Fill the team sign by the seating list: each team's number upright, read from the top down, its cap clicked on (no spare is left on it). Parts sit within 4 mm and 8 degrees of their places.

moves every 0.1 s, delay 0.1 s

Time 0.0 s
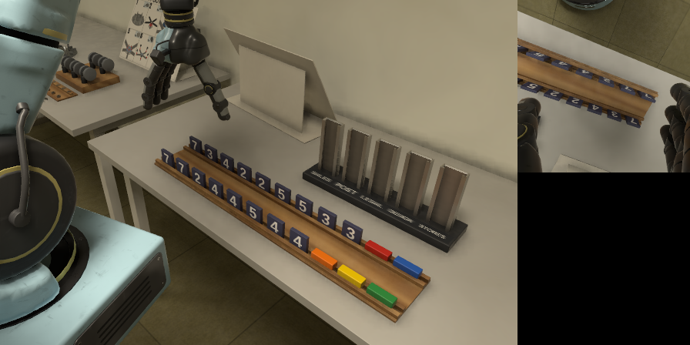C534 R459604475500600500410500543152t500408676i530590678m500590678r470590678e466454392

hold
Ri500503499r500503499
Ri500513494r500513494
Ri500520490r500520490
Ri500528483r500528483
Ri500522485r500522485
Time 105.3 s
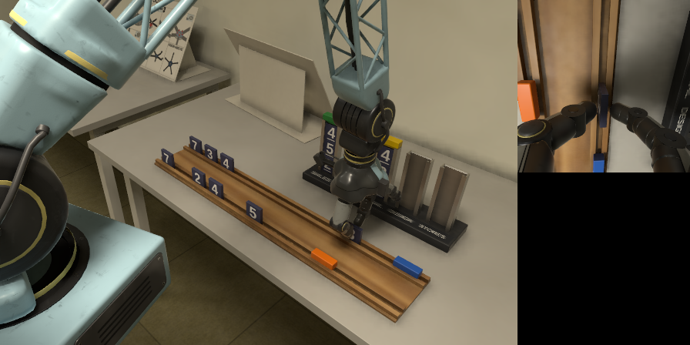C534 R550654429507599508569489572016t500479676i530625657m500518677r470623658e510480391

Rt500504500m500496500
Rt500504500m500496500
Rt500504500m500496500
R500499500t500501500m500498500
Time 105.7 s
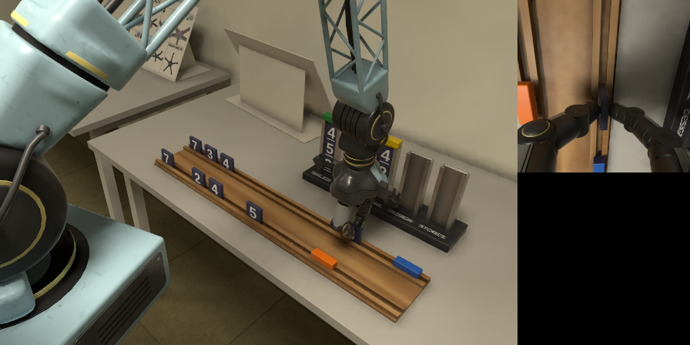C534 R550655429507599509569489572007t500484676i530624657m500514678r470625657e510480391

R500494500t500509496i500498502m500484493r500496504
R499487499t500518491i500494505m500472485r500493506
R498477496t500523488i500491508m500466480r500493506
R497468494i500491507r500492506
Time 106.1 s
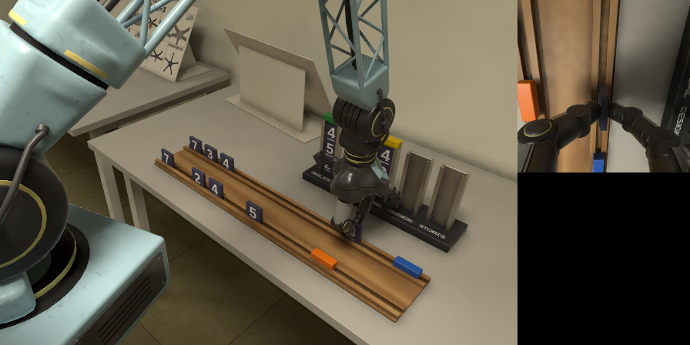C534 R550652429507599509569489572003t500485675i530622659m500512677r470622660e509478390

R499459494t500522489i500492506m500467481r500492506
R503453496i500492506r500492506
R510452500i500492505r500492505
R517454506r500492505e487481479
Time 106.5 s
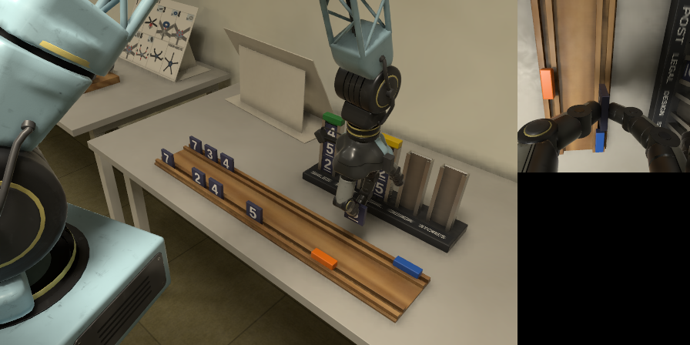C534 R550635427508599509568488572002t500486675i530612668m500512677r470612667e501467382

R525460513i500497502r500492505e494490486
R532466518i500495503r500492504
R536474524
R538480526i500498501r500496502
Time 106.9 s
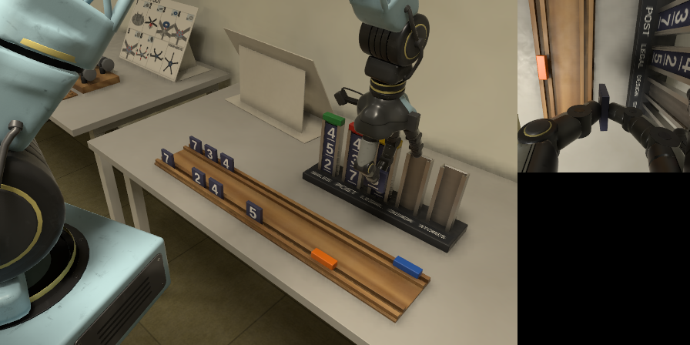C534 R560617432508599509569488572002t500486675i530606672m500512677r470602673e497461376

R540485528i500499500r500495502
R539488529
R536491527i500498501
R531493523501500499500i500496502
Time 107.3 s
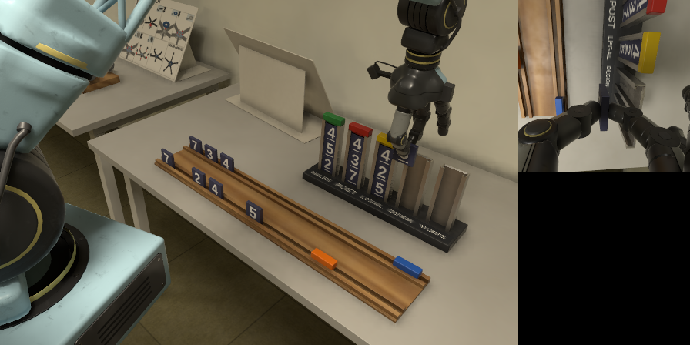C534 R577610443507599508569489572002t500486675i530602673m500512677r470596676e503468381

R523495517
R515497512
R507498506
Ri500498501
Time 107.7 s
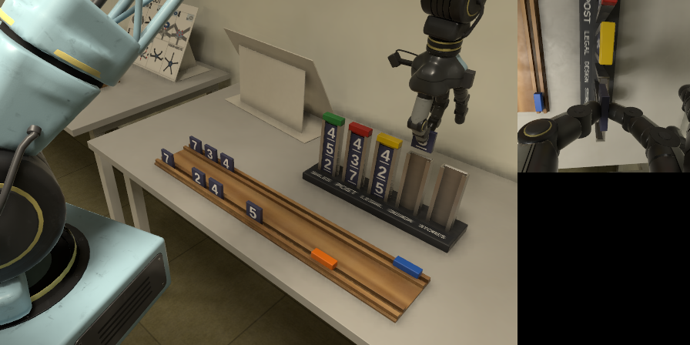C534 R587608452507599509569489572002t500486675i530598675m500512677r470595676e508474384

R500500499
hold
hold
hold
R499508500
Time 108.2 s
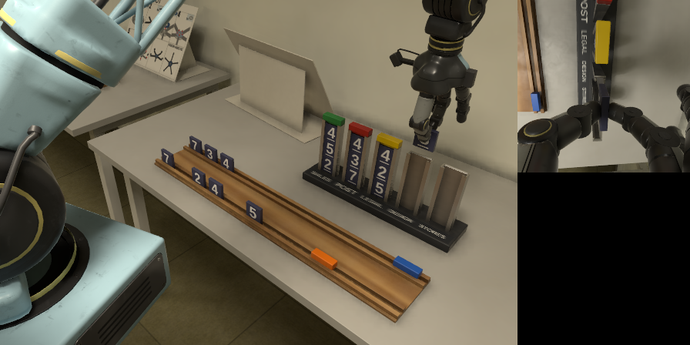C534 R588608452508599509569488572002t500486675i530597676m500512677r470595676e508474385

R498515501
R499518501
R500515500t500517492m500474487
R500516499t500506498m500491497
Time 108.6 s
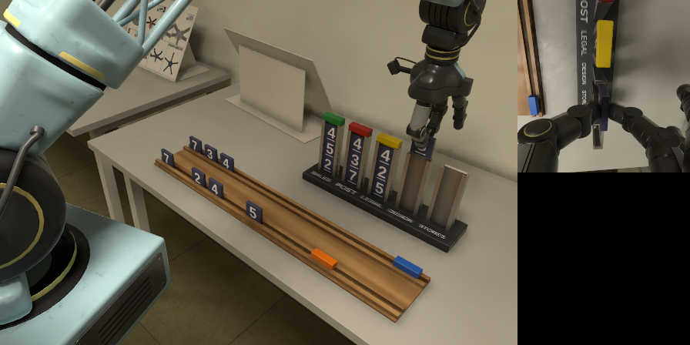C534 R588613452508599509569488572002t500486675i530597676m500512677r470595676e510477386

R500516500t500499500m500500501
R500510500m500501500
R500503500t500499499
Rm500500499
